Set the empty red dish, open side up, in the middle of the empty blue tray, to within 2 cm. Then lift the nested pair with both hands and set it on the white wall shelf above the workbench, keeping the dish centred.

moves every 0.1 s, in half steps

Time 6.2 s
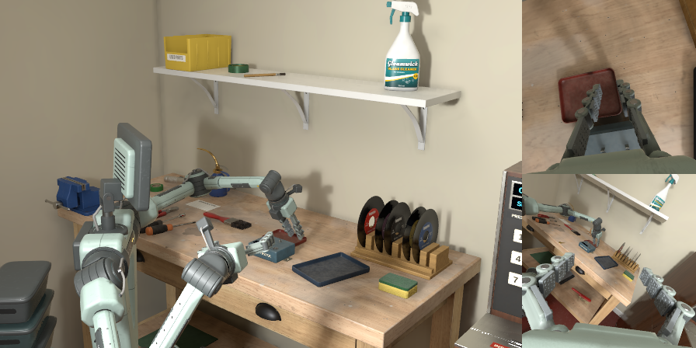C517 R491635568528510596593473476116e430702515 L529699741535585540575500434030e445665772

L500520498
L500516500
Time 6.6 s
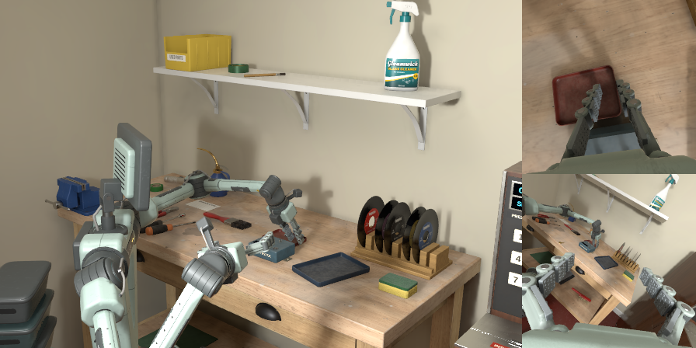C517 R491635568528510596593473476116e430702515 L529703741535585540575500434030e445667772

L500502500
L500500500500500500470
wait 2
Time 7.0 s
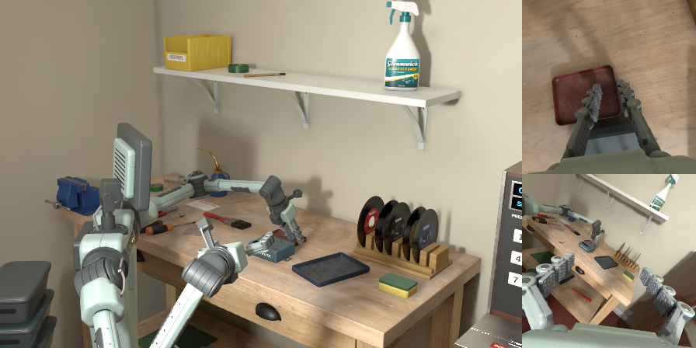C517 R491635568528510596593473476116e430702515 L529703741535585540575500434030e445667772

hold
hold
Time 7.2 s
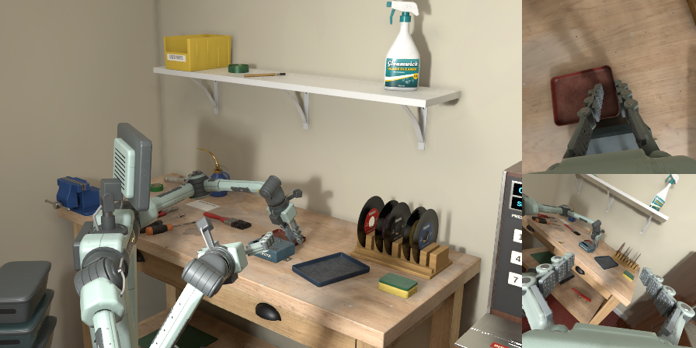C517 R491635568528510596593473476116e430702515 L529703741535585540575500434019e445667772

hold
hold
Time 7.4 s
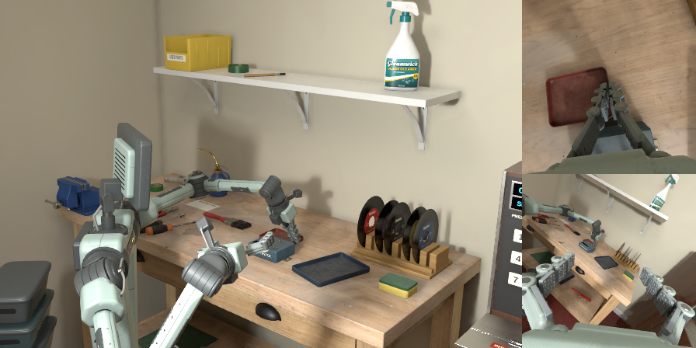C517 R491635568528510596593473476116e430702515 L529703741535585540575500434002e445667772

hold
hold
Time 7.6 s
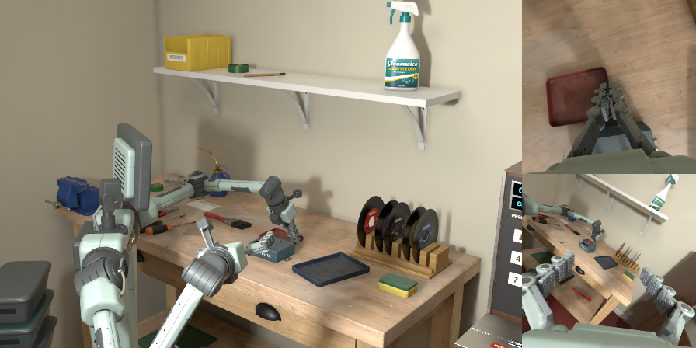C517 R491635568528510596593473476116e430702515 L529703741535585540575500434002e445667772

hold
hold
hold
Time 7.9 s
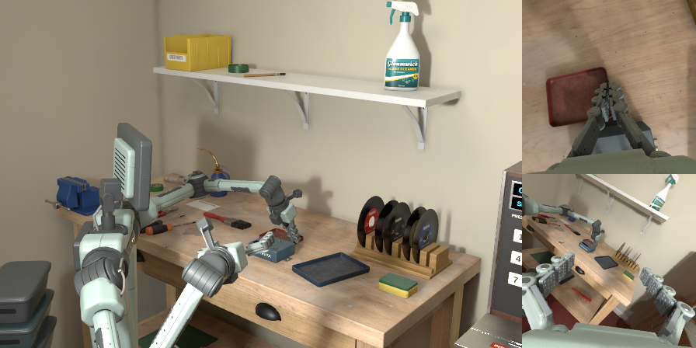C517 R491635568528510596593473476116e430702515 L529703741535585540575500434001e445667772

L504480502
L510460503
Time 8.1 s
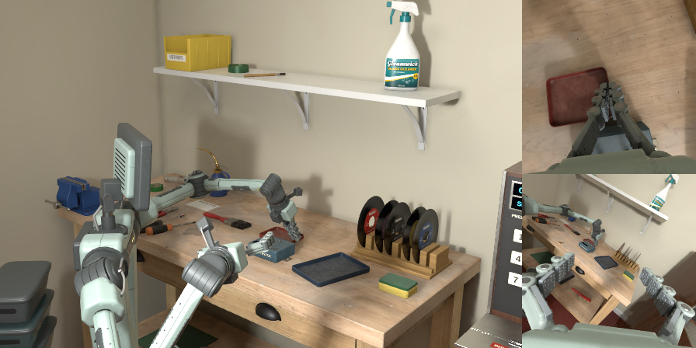C517 R491635568528510596593473476116e430702515 L530701741535585540575500434001e445666772

L528446506500506500500
L542446503500514500500
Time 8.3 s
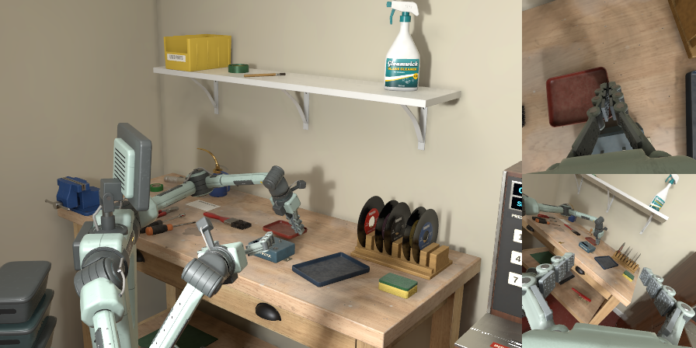C517 R491635568528510596593473476116e430702515 L534694742536585538573500432001e447664770

L540458487500524500500
L530470468500532498500
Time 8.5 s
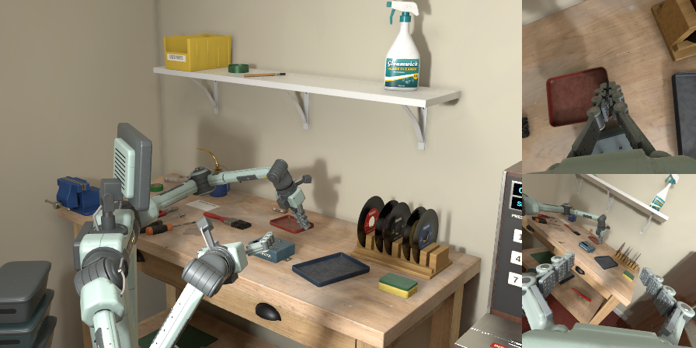C517 R491635568528510596593473476116e430702515 L538690740540585534565500424001e449663769

L517482458502534498500e502488496
L510490453500536500500
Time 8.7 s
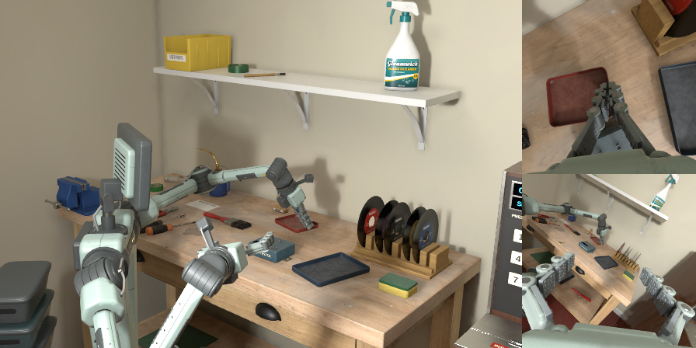C517 R491635568528510596593473476116e430702515 L540688735545585529555500416001e449661768

L504494450500536500500
L500498450500534500500
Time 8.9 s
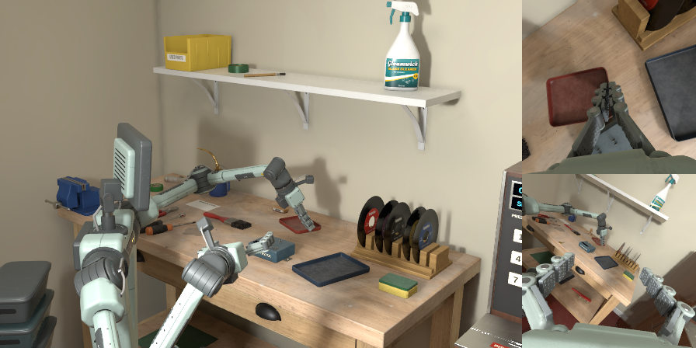C517 R491635568528510596593473476116e430702515 L540688729548585523543500409001e449661768

L498500451500534500500
L496498451500536500500
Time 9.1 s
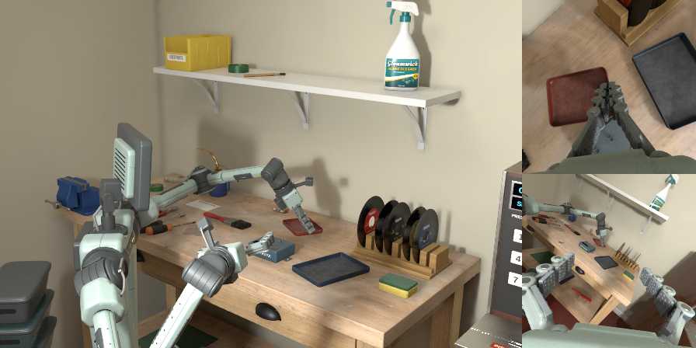C517 R491635568528510596593473476116e430702515 L540688724551585516530500405001e449662768

L496498451500536500500
L494498453498534500500
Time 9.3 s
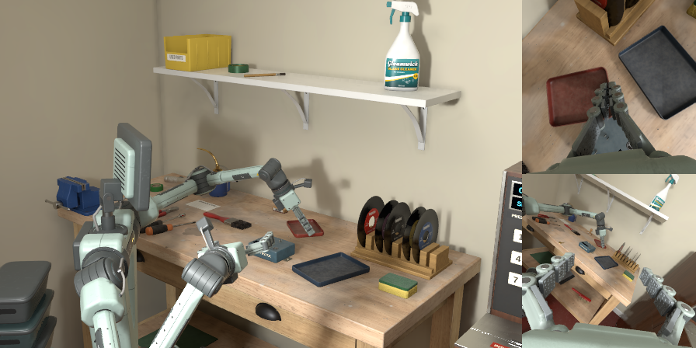C517 R491635568528510596593473476116e430702515 L539687718552585509516500401001e449662769

L494500455500534500500
L496500455500534500500
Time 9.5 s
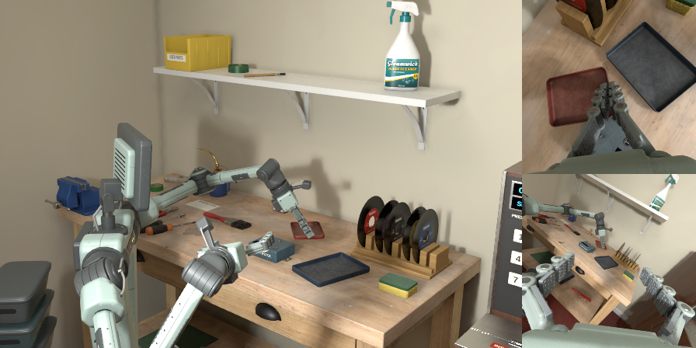C517 R491635568528510596593473476116e430702515 L539687713553585502503500400001e449663769

L496500455500536502500
L495498459500536502500
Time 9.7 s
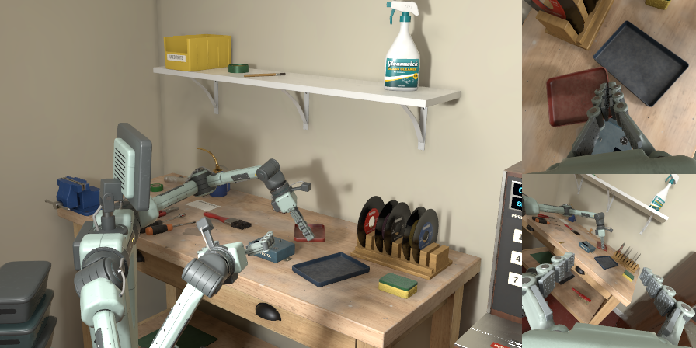C517 R491635568528510596593473476116e430702515 L538687709553585497493500400001e449663769

L495498459500534500500
L495498461500534500500
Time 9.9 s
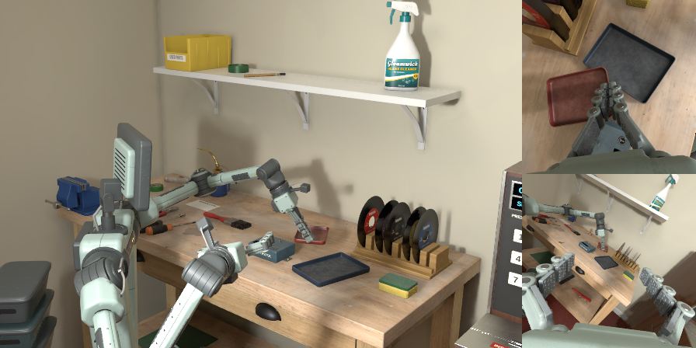C517 R491635568528510596593473476116e430702515 L538687704551585488476500403001e450664768

L497500461500534500500
L499500464500534500500
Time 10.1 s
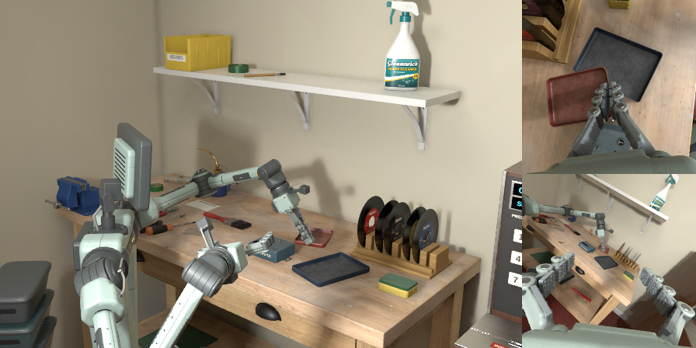C517 R491635568528510596593473476116e430702515 L537687700549585481464500407001e451665768

L499500464498534500500e507500495
L498500466498534500500
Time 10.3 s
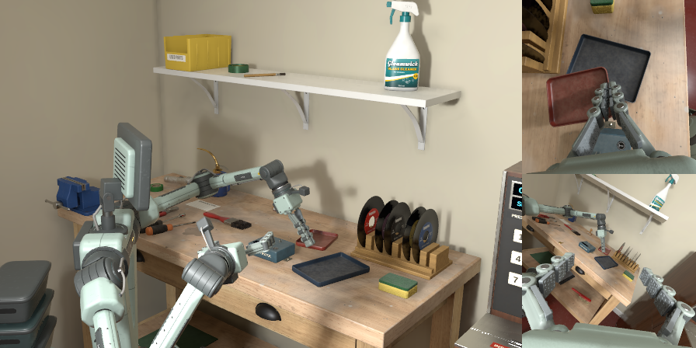C517 R491635568528510596593473476116e430702515 L537687696546585474451500413001e451665767

L500504466500536498500
L502508466500536498500
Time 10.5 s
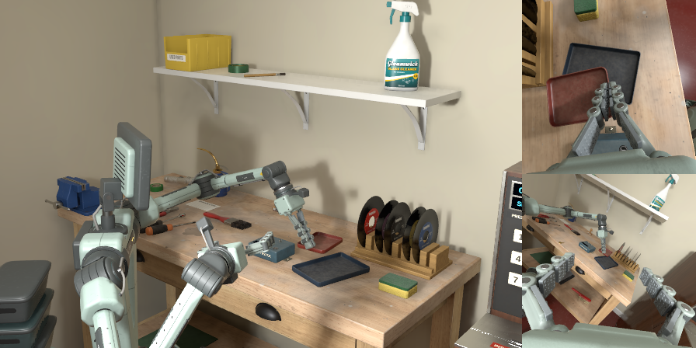C517 R491635568528510596593473476116e430702515 L537688692542585468440500420001e453665766

L504510466500534500500
L506514467500532500500
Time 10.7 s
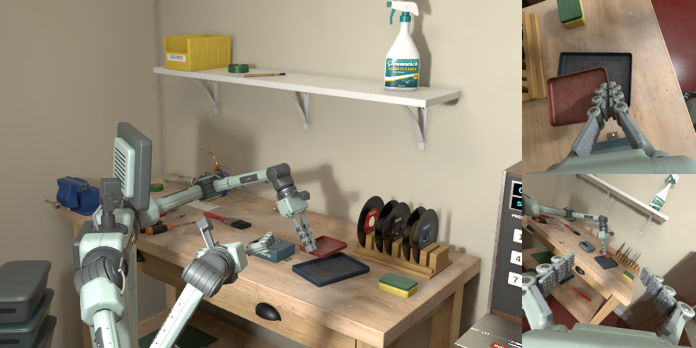C517 R491635568528510596593473476116e430702515 L538689689539585464432500427001e455667764

L506520467500530500500
L508524469500528500500
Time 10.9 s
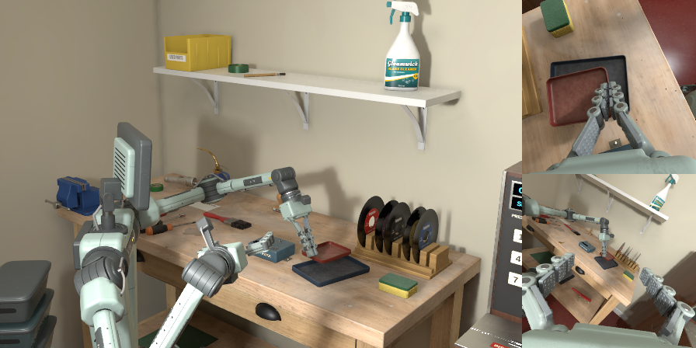C517 R491635568528510596593473476116e430702515 L539692684533585458422500438001e457668762

L511524475500522498500
L508524483500516498500
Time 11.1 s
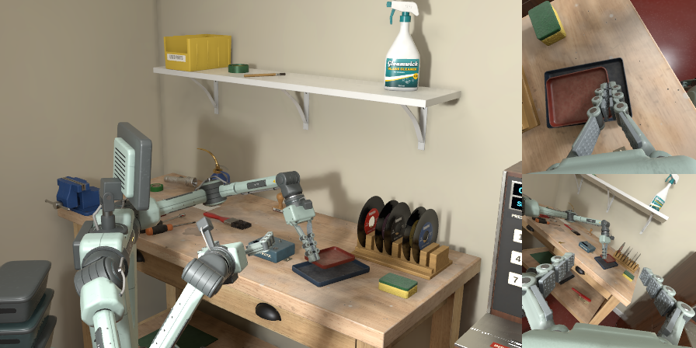C517 R491635568528510596593473476116e430702515 L540694681530585456417500444001e459670760

L505514491
L502504498
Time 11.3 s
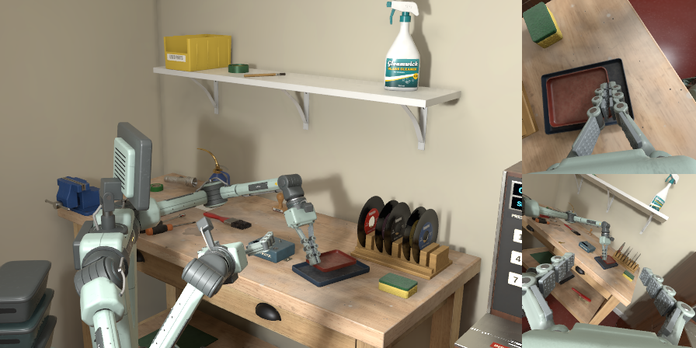C517 R491635568528510596593473476116e430702515 L541696681529585455416500446001e460671759

hold
hold
L500510500
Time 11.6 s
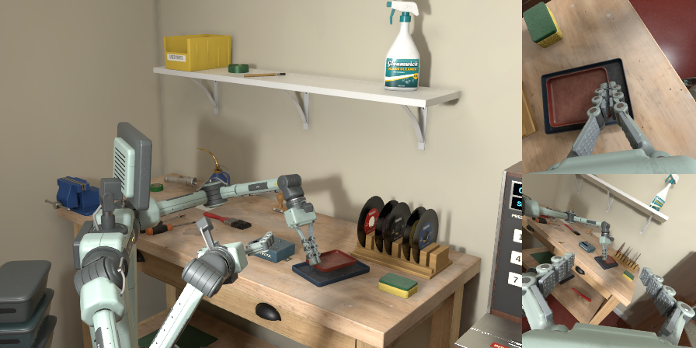C517 R491635568528510596593473476116e430702515 L541696681529585455416500446001e460671759

L502520498500502500500
L504522499
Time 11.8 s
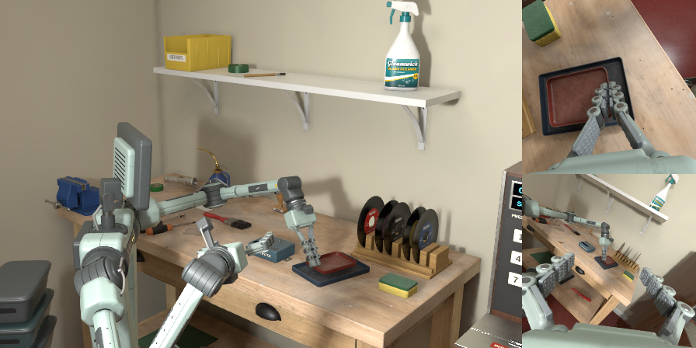C517 R491635568528510596593473476116e430702515 L541698681529585455416500446001e460672759

L502518498
L500514498
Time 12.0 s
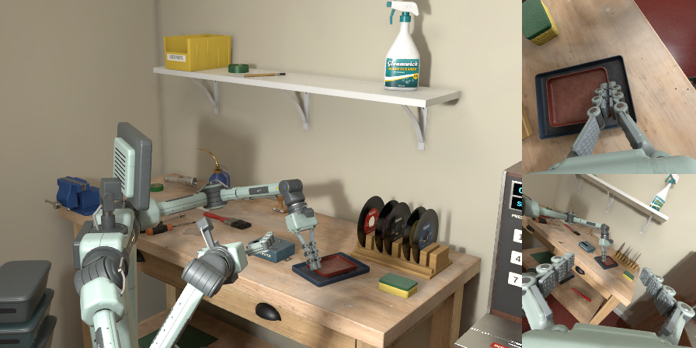C517 R491635568528510596593473476116e430702515 L541700681529585455416500446001e460673759

L500512500500500500512
hold
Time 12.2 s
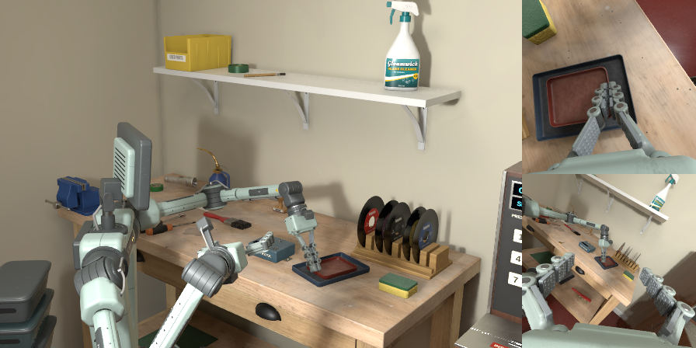C517 R491635568528510596593473476116e430702515 L541702680529585455416500446001e460673759

hold
hold
